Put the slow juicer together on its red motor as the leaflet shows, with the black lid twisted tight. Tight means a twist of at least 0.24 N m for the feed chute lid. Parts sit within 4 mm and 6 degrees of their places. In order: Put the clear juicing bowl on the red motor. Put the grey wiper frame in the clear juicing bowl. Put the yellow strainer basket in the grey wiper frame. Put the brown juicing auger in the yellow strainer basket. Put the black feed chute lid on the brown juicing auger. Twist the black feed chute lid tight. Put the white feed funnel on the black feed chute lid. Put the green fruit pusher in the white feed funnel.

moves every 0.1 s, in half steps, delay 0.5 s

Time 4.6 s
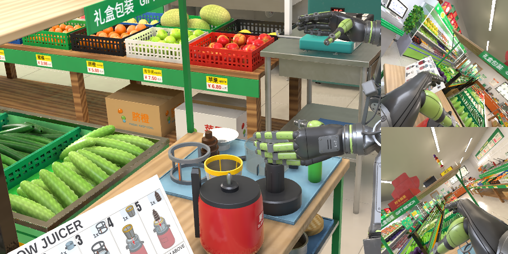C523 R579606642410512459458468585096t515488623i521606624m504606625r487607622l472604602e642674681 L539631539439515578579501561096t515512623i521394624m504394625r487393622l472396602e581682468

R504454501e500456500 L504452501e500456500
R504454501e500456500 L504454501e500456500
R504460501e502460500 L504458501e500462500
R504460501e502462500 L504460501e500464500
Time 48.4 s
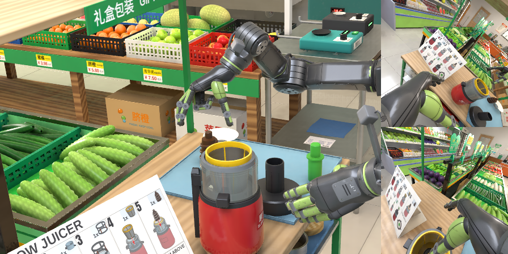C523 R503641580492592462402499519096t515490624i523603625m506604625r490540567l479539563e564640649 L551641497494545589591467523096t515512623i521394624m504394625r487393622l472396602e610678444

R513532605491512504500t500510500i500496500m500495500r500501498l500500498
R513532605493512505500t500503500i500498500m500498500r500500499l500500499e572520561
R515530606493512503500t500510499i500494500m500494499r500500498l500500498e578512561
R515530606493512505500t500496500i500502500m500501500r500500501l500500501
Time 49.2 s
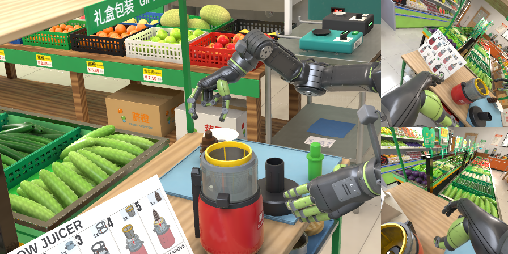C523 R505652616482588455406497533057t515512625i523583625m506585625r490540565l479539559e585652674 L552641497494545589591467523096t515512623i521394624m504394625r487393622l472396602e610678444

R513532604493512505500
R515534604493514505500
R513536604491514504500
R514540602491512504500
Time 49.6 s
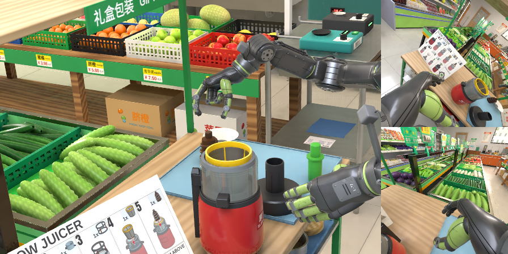C523 R507660641475584451409497542061t515509625i523585625m506585625r490540566l479539560e607653687 L552641498494545589591467523096t515512623i521394624m504394625r487393622l472396602e610678444

R512544599493512505500
R513548597493514505500
R514552593493514503500
R513556587493512503500e512502501
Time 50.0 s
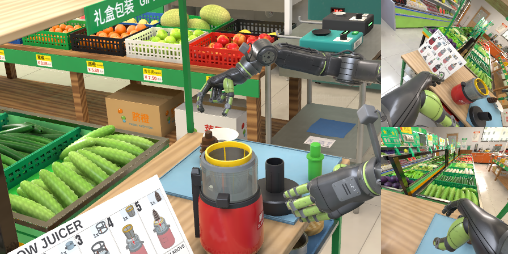C523 R509667661469580450413497549062t515508625i523585625m506585625r490540566l479539560e617652691 L552641498494545589591467523096t515512623i521394624m504394625r487393622l472396602e610678444

R511556578493512505500
R509548561495510503500
R508534537498506502500
R504516517500504502500
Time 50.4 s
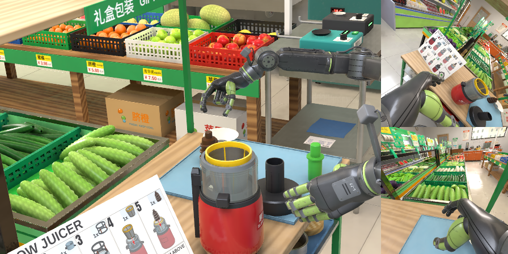C523 R511678685461576447419499558062t515508625i523585625m506585625r490540566l479539560e627650693 L552641498494545589591467523096t515512623i521394624m504394625r487393622l472396602e610678444

R503506507
R502500500
hold
hold
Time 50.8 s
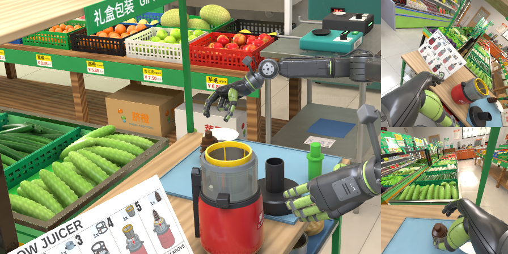C523 R512689699456572447423500564062t515508625i523585625m506585625r490540566l479539560e627652692 L552641498494545589591467523096t515512623i521394624m504394625r487393622l472396602e610678444

hold
hold
hold
hold
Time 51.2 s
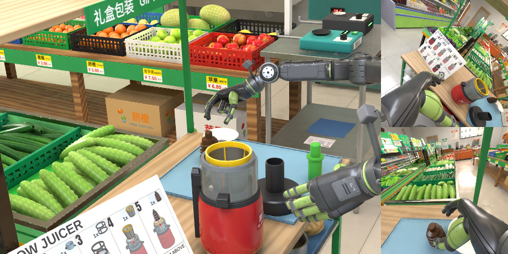C523 R512691702455572447424500565062t515508625i523585625m506585625r490540566l479539560e627654692 L552641498494545589591467523096t515512623i521394624m504394625r487393622l472396602e610678444

hold
R501496496
hold
R501496496
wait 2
R497504493t500504500i500495500m500495500
R491510486t500505500
R484518478i500495500m500495500
R481522475t500504500i500495500m500495500
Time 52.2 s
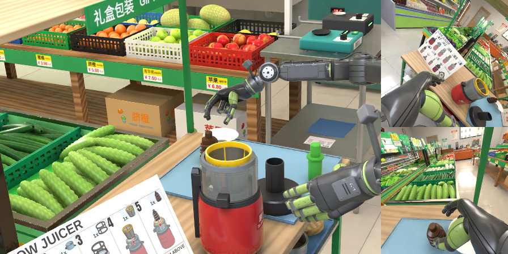C523 R512691701455572447424500565062t515508625i523585625m506585625r490540566l479539560e627653692 L552641498494545589591467523096t515512623i521394624m504394625r487393622l472396602e610678444

R481522475t500504500i500495500m500495500
R484518478t500504500i500495500m500495500
R488514481t500504500i500495500m500495500
R491510486t500504500i500495500m500495500
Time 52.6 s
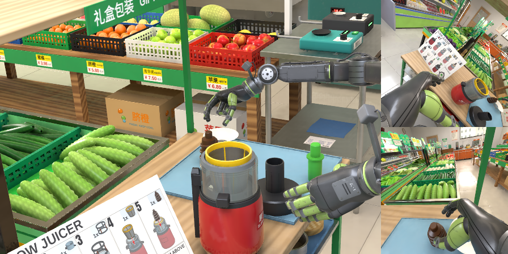C523 R511693699455572447424500565054t515512625i523581625m506581625r490540566l479539560e625655691 L552641498494545589591467523096t515512623i521394624m504394625r487393622l472396602e610678444

R496504491t500504500i500495500m500495500
Rt500505500i500495500m500495500
Rt500505500i500495500m500495500
Rt500505500i500495500m500495500
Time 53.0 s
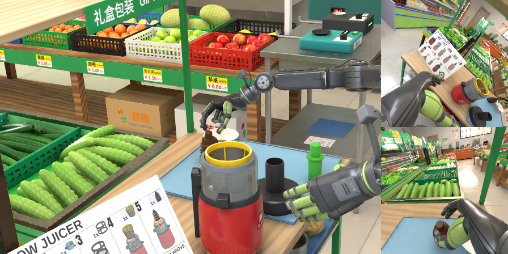C523 R507697695455572447424500565045t515516625i523576625m506576625r490540566l479539560e622658690 L551641498494545589591467523096t515512623i521394624m504394625r487393622l472396602e610678444

Rt500505500i500495500m500499500
Rt500505500i500495500m500501500
Rt500505500i500495500m500501500
Rt500506500i500500499
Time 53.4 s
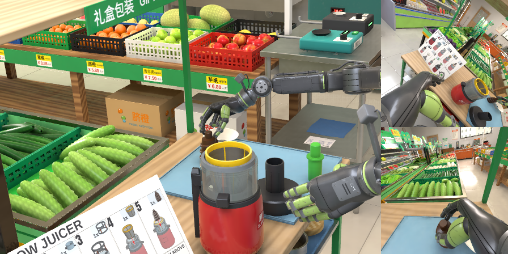C523 R505699693455572447424500565035t515520625i523570625m506570625r490540566l479539560e621660689 L552641498494545589591467523096t515512623i521394624m504394625r487393622l472396602e610678444

Rt500505500i500501500
Rt500506500
Rt500506500
Rt500504499i500496499m500497499
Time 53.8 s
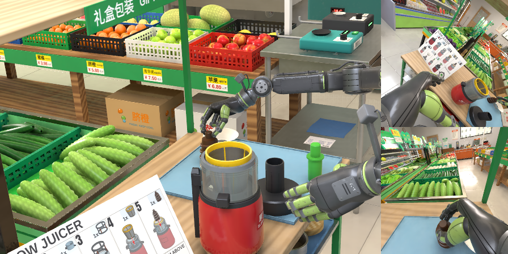C523 R505699693454572447424500565024t515527625i524564626m506568625r490540566l479539560e621660689 L552641498494545589591467523096t515512623i521394624m504394625r487393622l472396602e610678444

Rt500510496i499493498m500494498r500500498l500500498
Rt501516494i499489497m500490497r500500497l501500497
R500496500t502519493i498489497m499490497
R502484498t502519493i498489497r500500497l501501497
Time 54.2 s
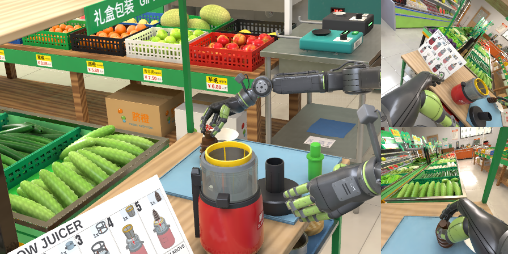C523 R505699693455572447424500565020t515532625i524566626m506569626r490540566l479539560e621660689 L552641498494545589591467523096t515512623i521394624m504394625r487393622l472396602e610678444

R504466493t502520493r500500497
R503440476500496500500t503521493m500490496l500500498
R503422458500492500500t503519493m501489495r500500497l500500498
R504416437500488500500t502518493i499495498m501485494l500500498
R505420423500482500500r500501497l500501498
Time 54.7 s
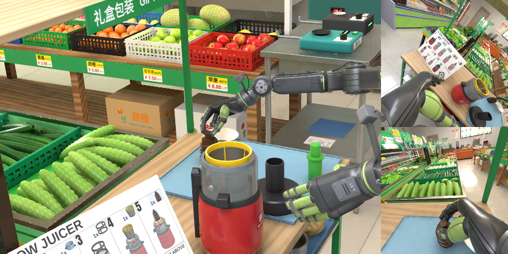C523 R505699693455572447424500565017t515533624i524564625m506567625r490540563l479539557e621660689 L551641498494545589591467523096t515512623i521394624m504394625r487393622l472396602e610678444

R505426413498480500500
R506430411498480500500l500501498
R506432409500480500500i499496499r499501498
R506432409500480502500
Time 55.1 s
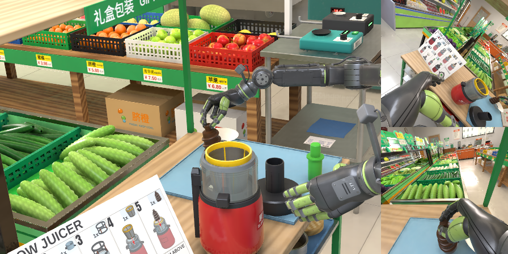C523 R506689688456572446422500563012t515536624i523559624m505569626r491540560l479540555e622656691 L552641498494545589591467523096t515512623i521394624m504394625r487393622l472396602e610678444

R507432407498480502500
R506432409498480500500e463498492
R506432409500480500500r500502499l500501499e455494490
R506432409500482500500
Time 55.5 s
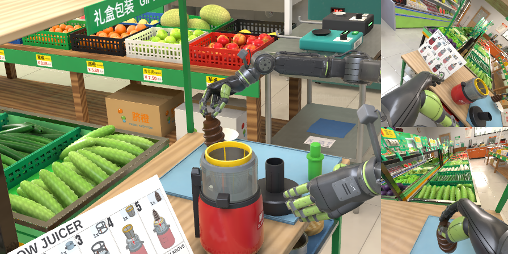C523 R507673671464572441415500552012t515536624i523559624m506568626r491541558l479541553e621652692 L552641498494545589591467523096t515512623i521394624m504394625r487393622l472396602e610678444

R506434409500482500500
R508432410498480500500
R508432410498480500500
R506434409500480500500
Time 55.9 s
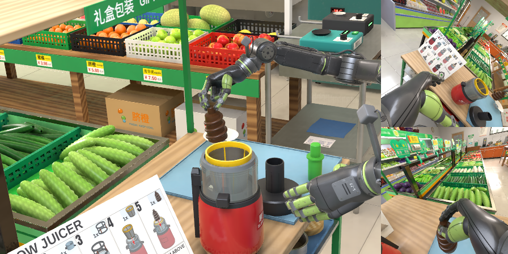C523 R509658649474572436407500538012t515536624i523559624m506568626r490542556l478541551e613651690 L552641498494545589591467523096t515512623i521394624m504394625r487393622l472396602e610678444

R507434407500480500500
R507436407500480500500m499484493
R507440405500480502500
R508448401498478502500
